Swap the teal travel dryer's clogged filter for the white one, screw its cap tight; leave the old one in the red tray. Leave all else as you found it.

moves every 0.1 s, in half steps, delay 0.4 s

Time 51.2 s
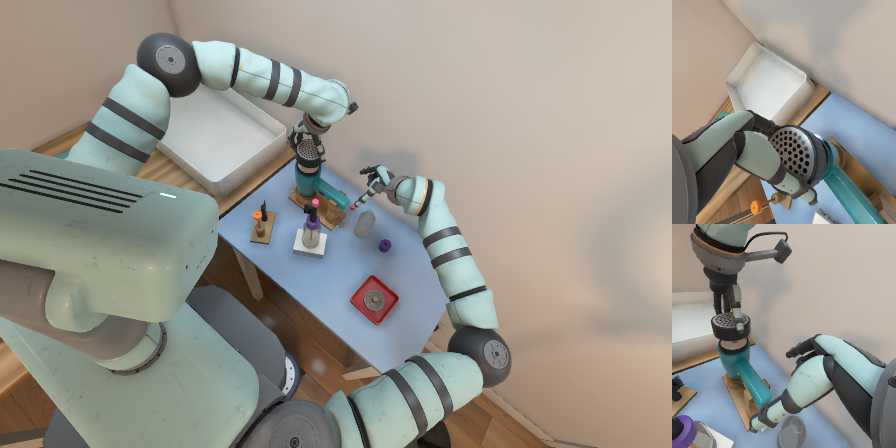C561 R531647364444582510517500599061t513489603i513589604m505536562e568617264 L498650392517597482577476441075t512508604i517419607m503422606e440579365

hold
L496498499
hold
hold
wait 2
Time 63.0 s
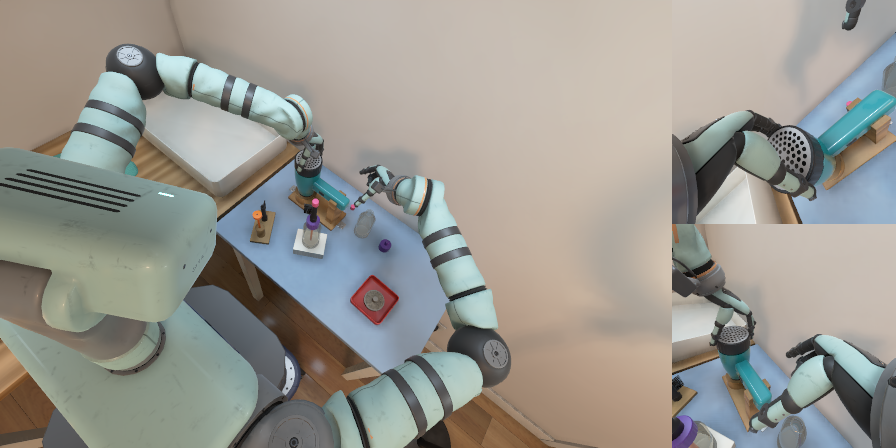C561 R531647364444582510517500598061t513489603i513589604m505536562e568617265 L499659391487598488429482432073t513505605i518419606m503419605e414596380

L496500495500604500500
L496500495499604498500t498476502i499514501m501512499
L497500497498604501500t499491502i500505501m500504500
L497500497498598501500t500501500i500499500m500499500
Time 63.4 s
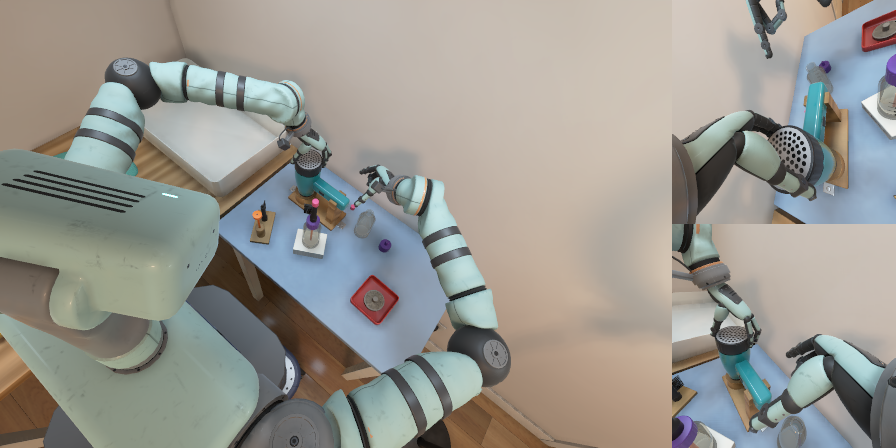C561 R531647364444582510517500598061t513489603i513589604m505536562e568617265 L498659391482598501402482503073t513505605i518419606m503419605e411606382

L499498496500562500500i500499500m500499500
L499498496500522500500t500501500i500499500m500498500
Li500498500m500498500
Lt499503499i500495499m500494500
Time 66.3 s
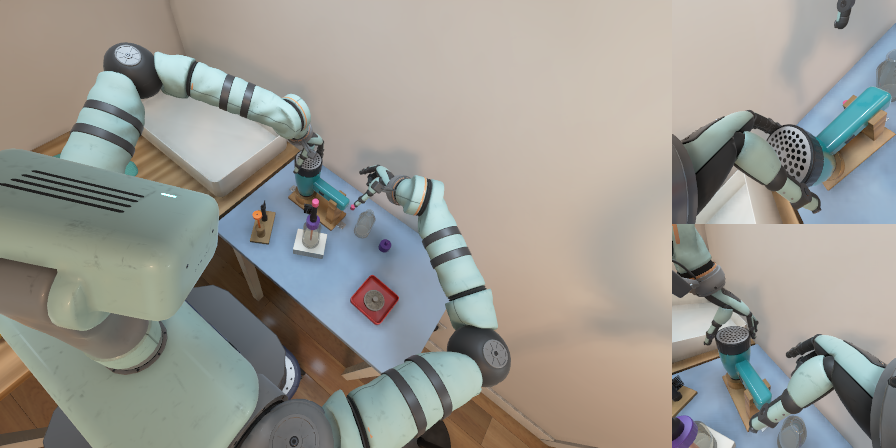C561 R531647364444582510517500599061t513489603i513589604m505536562e568617265 L499660392492598484455482413081t513514602i518410604m503407603e420591378

L497496497501404502500t500502499m500504500
L497496497500434500500m500505500
L497496497500468500500i500497499m500505500
R496496499 L497496497500488500500m500506500
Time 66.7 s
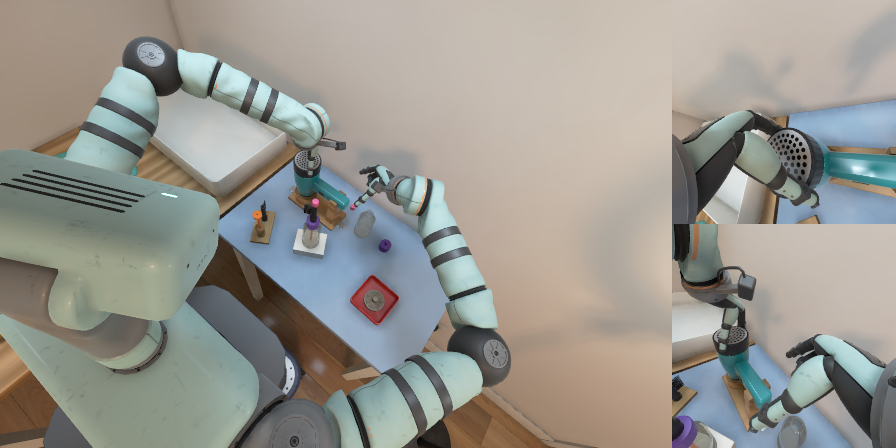C561 R531647364444582510517500599061t513489603i513589604m505536562e568617265 L498660392505598483528482406081t513510603i518418607m503411605e434584371

Lt500502499m500506500
Lm500501500
Lt500490503i500506502m500504501
L499498498500508500500t500477504i500513502m500507500
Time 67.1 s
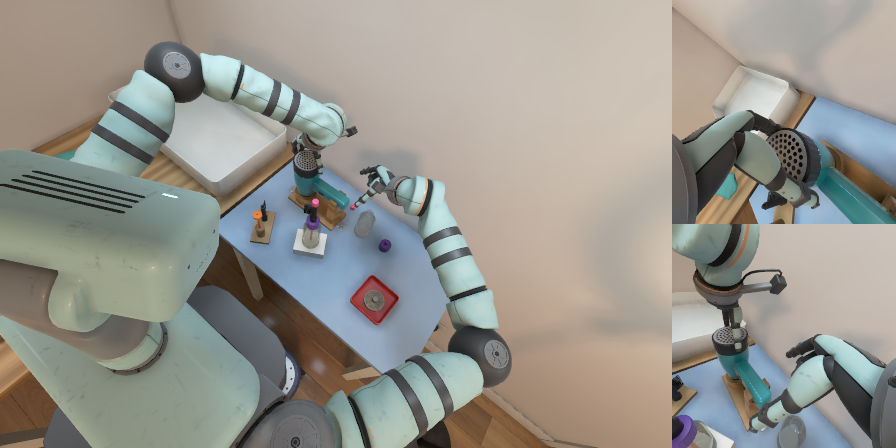C561 R531647364444582510517500599061t513489603i513589604m505536562e568617265 L498659392511598487564482426081t513512602i518414605m503416605e440583368

L499498498500520500500t500469503i499519503m500511500
L499498498500554500500
L501498497500586500500t500468502i499520499m501515499
L501500497499598498500
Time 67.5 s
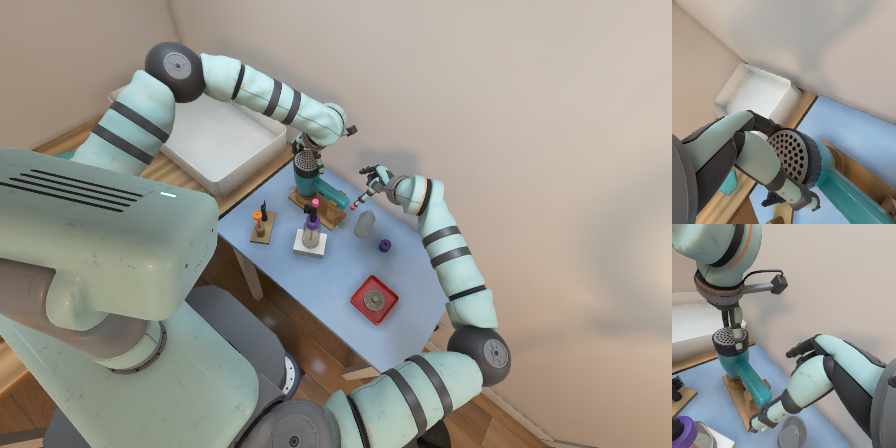C561 R531647364444582510517500599061t513489603i513589604m505536562e568617265 L498659392511598487564482425078t513509603i518417606m503419605e440584368

L499500498499602498500i500518499
L499500496500602500500t499467502
L499500496500602500500
L499500498499604498500
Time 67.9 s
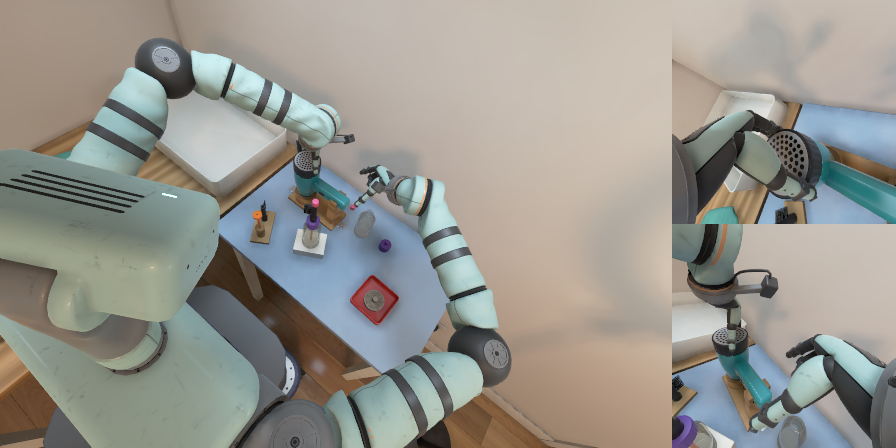C561 R531647364444582510517500599061t513489603i513589604m505536562e568617265 L499659392503598483522483404072t514506604i517422607m503421605e430586373

L499500498499604498500
L499500496499602498500
L497500497499602498500t498468502
L497500497499602498500
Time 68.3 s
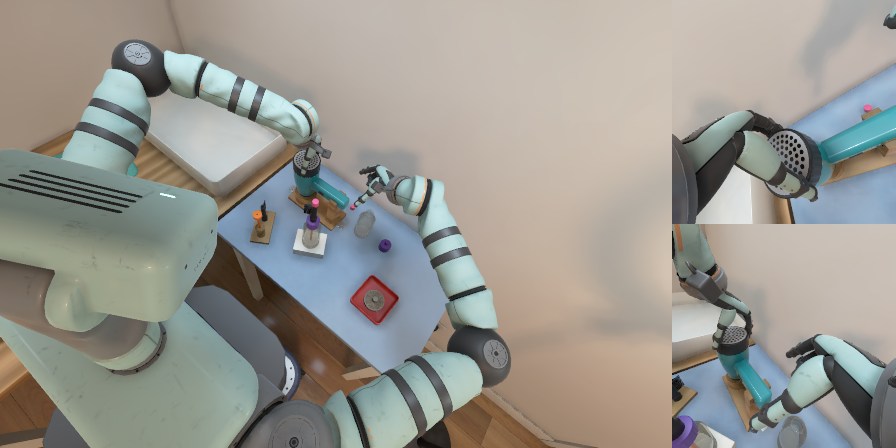C561 R531647364444582510517500599061t513489603i513589604m505536562e568617265 L499659391490598485448482416072t514506605i518422606m503421605e417594379

L497500497499602498500
L497500497499602498500
L497500497499602498500
L497500497499604498500e549530496
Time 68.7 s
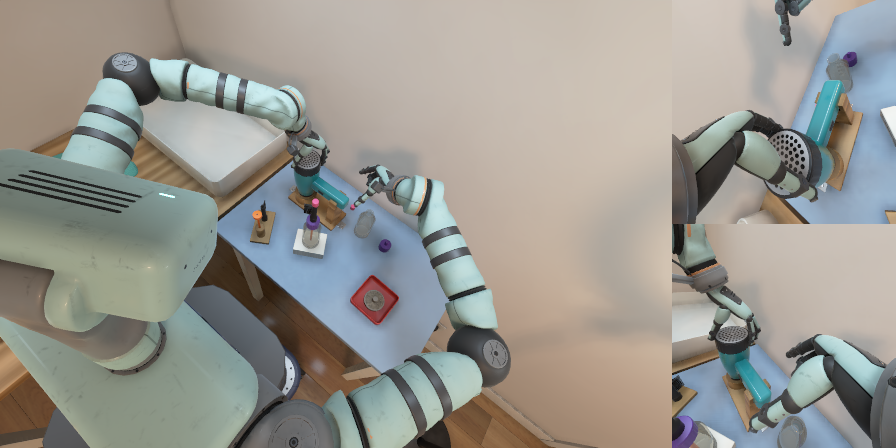C561 R531647364444582510517500598061t513489603i513589604m505536562e568617265 L499660391482598496404481477072t514506605i518422606m503421605e411603382

L496500495497598499500
L498500494497560499500
L500500494500522500500t493468502m502513499
Lt488467502
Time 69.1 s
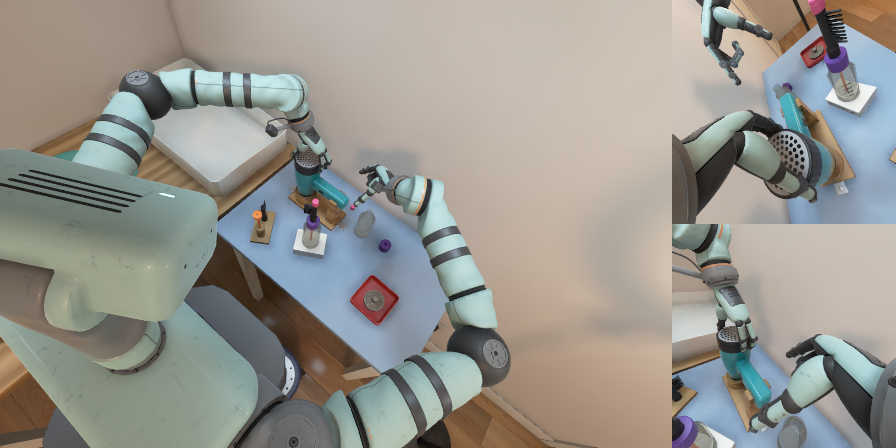C561 R531647364444582510517500598061t513489603i513589604m505536562e568617265 L498660391485598510416482551073t514507605i518422606m503421605e418611382

Lt486467502
Lt484467501m504512499
hold
Lt483467501i502516500
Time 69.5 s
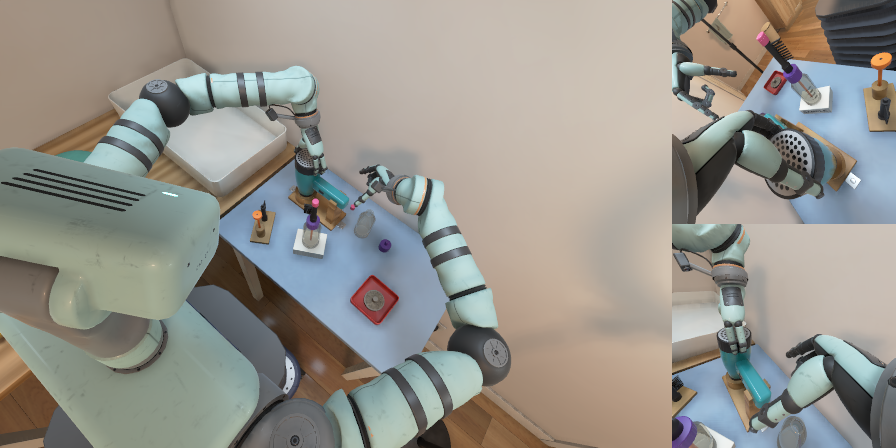C561 R531647364444582510517500599061t513489603i513589604m505536562e568617265 L498660392489598515438482576072t521507604i516423606m501423606e422613381

hold
hold
hold
hold
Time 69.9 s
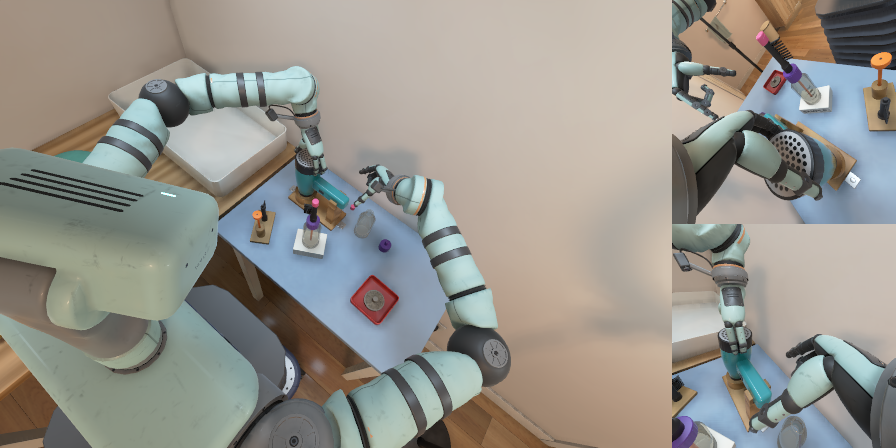C561 R531647364444582510517500599061t513489603i513589604m505536562e568617265 L498660391489598515438482576072t518507604i516423606m503423606e422613381

L501502497498504501500t486468501i500514500
hold
hold
L501502497500524500500
L501502497498540501500
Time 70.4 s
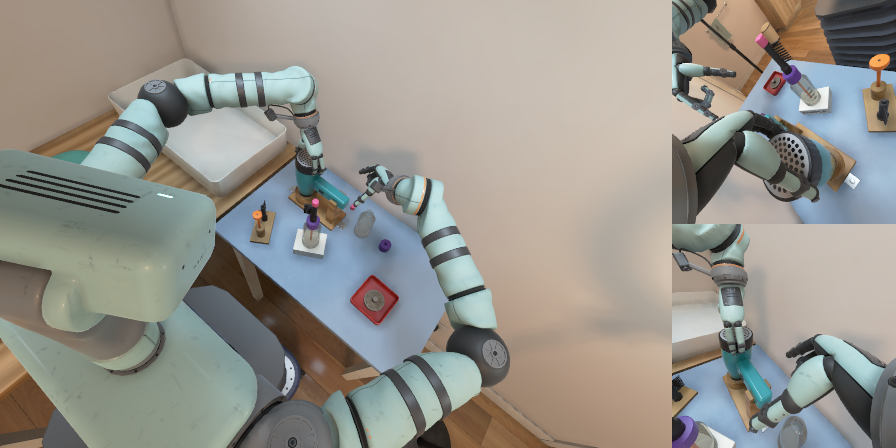C561 R531647364444582510517500599061t513489603i513589604m505536562e568617265 L498659391489598514438482576071t515507604i518425606m503422606e422613381

L503502497499532503500t484468500i500513500
hold
hold
hold
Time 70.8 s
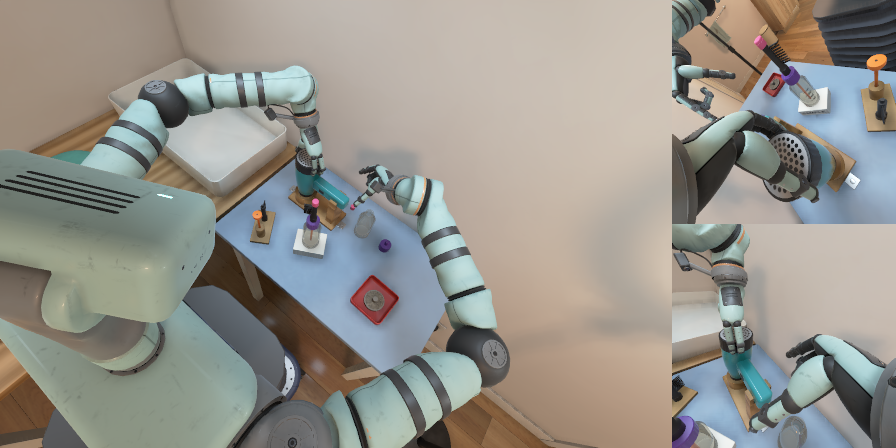C561 R531647364444582510517500599061t513489603i513589604m505536562e568617265 L497659391491599515445483582070t517507604i518425606m503423606e424613381

Lt482468500
hold
hold
hold
Lt481468500m502511499
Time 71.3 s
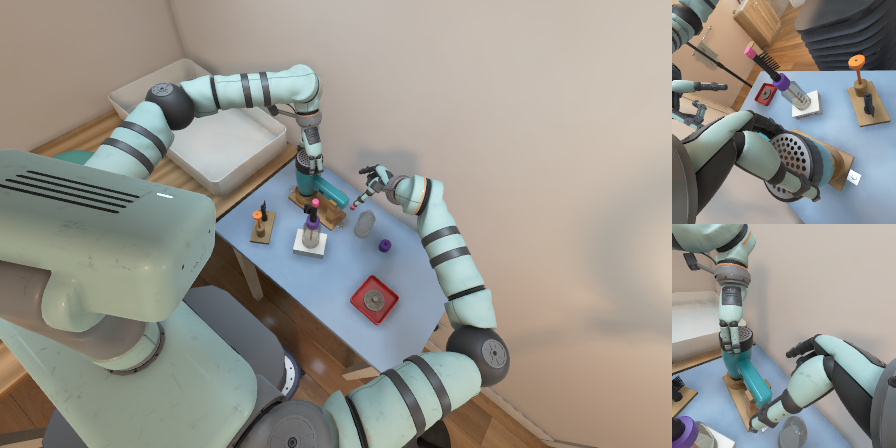C561 R531647364444582510517500599061t513489603i513589604m505536562e568617265 L498659391492598516452482586071t516507604i519425606m503423606e425613381

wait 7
Lt486468500
hold
hold
hold
hold
hold
Lt487468501
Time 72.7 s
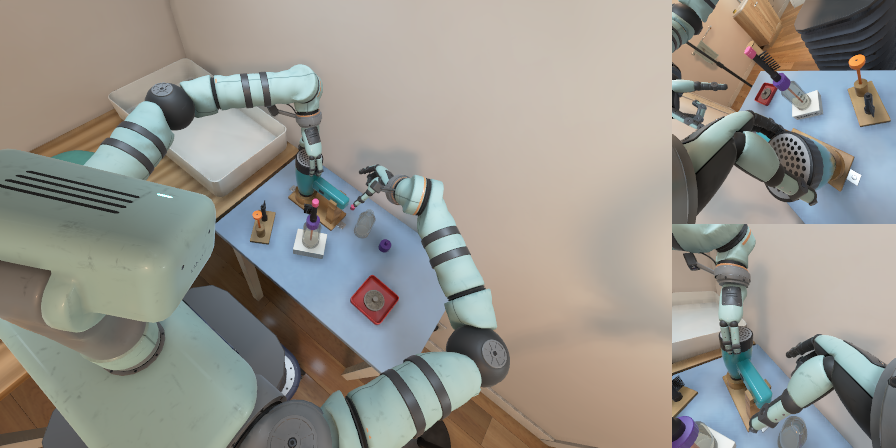C561 R531647364444582510517500599061t513489603i513589604m505536562e568617265 L498659391492598516452482586071t512508604i519425606m504423606e425613381

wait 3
L501502497498500501500t494484502i500506500m501506499
L501502497498494501500t500501500i500501500m500501500
Li500499500m500499500
L501502497t499501499i500498500m500498500
Lt499501499i500498500m500497500
Li500497500m500497500
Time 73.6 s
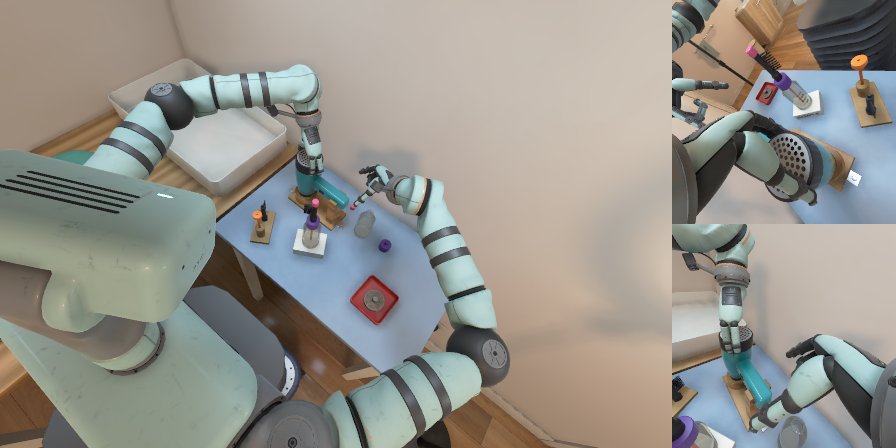C561 R531647364444582510517500599061t513489603i513589604m505536562e568617265 L498659391491599515449483584073t513509604i519425606m504423605e424613381

Lt498507496i499489498m500488499
L499494496t499507496i499486496m500487498
L497478497t500504498i499487496
L494460496t500498501i499493497
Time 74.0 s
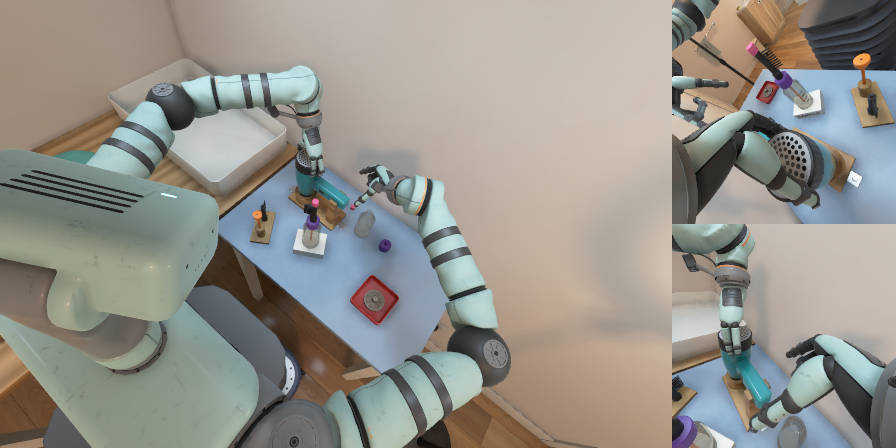C561 R531647364444582510517500598061t513489603i513589604m505536562e568617265 L498660391491599515450483585078t513512602i519422606m504420605e425614381

L487450487503496497500t501497502
L478448478506492494500
L467456471509488489500t500499501
L460466463511484483500
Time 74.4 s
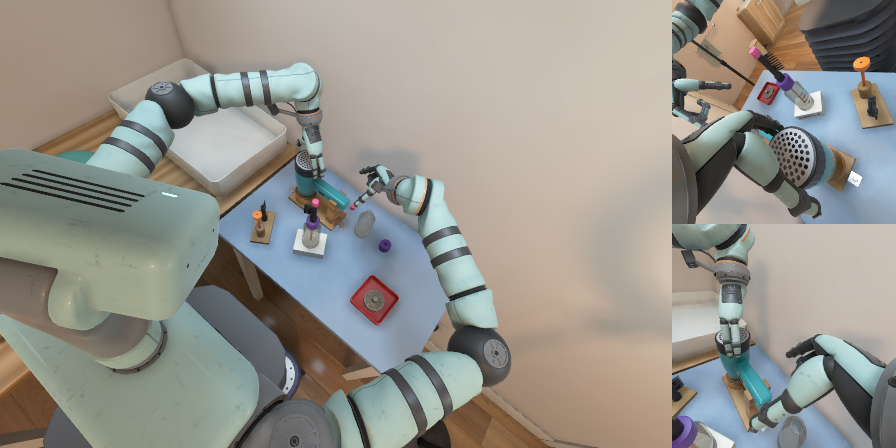C561 R531647364444582510517500599061t513489603i513589604m505536562e568617265 L498656391491599515450483585081t512517600i518407602m504407604e424612381

L453472457510480480500e411480501
L450474454510480480500e411480495
L450476452512480481500
L452478453512482481500
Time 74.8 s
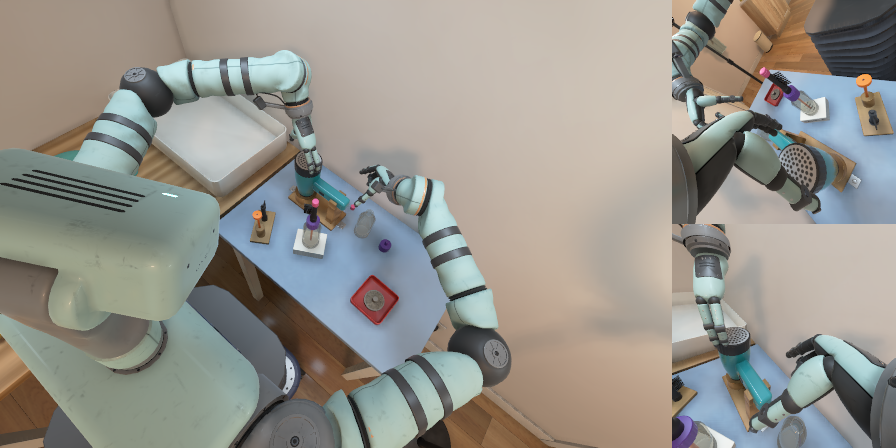C561 R531647364444582510517500599061t513489603i513589604m505536562e568617265 L492647385498598522441482578081t513515601i518407602m504407604e410607382

L462482462507486485500
L472486474505490490500
L485492486502494495500
hold
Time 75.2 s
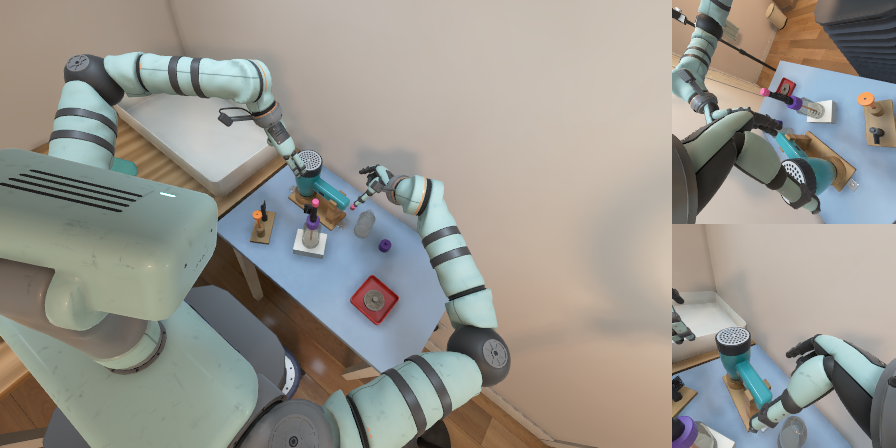C561 R531647364444582510517500599061t513489603i513589604m505536562e568617265 L481641376509594532427485567081t512515602i518407602m504407604e390602380

hold
hold
hold
hold
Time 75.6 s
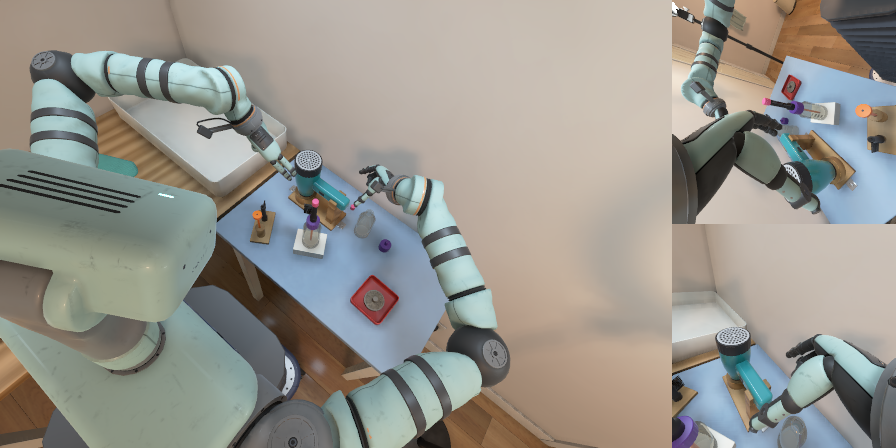C561 R531647364444582510517500599061t513489603i513589604m505536562e568617265 L478640372512593535423487563081t512515602i518407602m504407604e384601378

hold
hold
hold
hold
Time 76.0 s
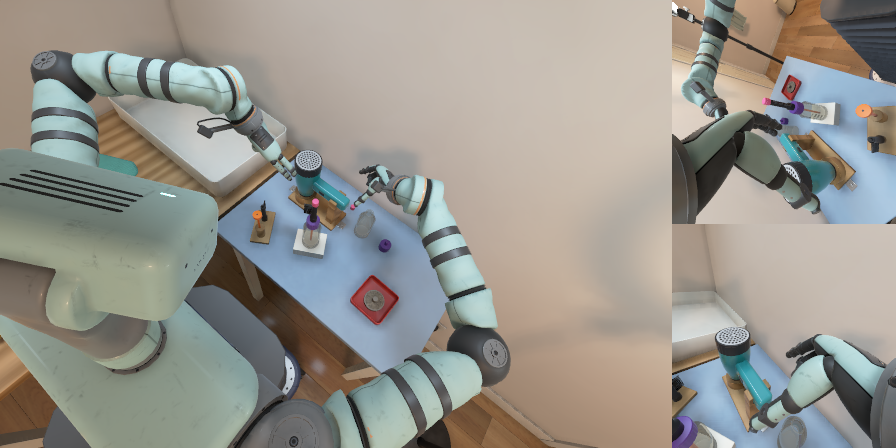C561 R531647364444582510517500599061t513489603i513589604m505536562e568617265 L478640372512593534423487563081t512515602i518407602m504407604e384601378

hold
hold
hold
hold
